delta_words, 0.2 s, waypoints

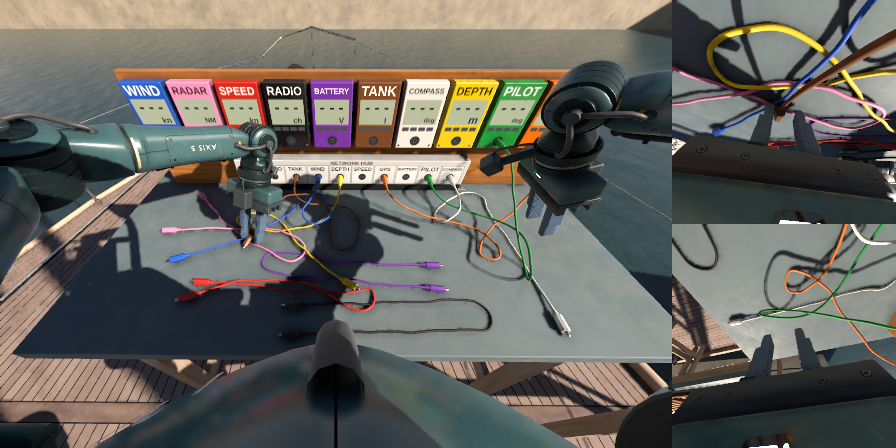R 354 298 298, 34 94 -1, 2 0 100, 31. L -192 417 370, -18 91 -38, 90 1 -43, 28. Base. Head 0 46. Camera 440, 0 72 70, 100 0 0

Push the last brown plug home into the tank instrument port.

R right 0 L left 1 down 3 tipaway 0 B500500500
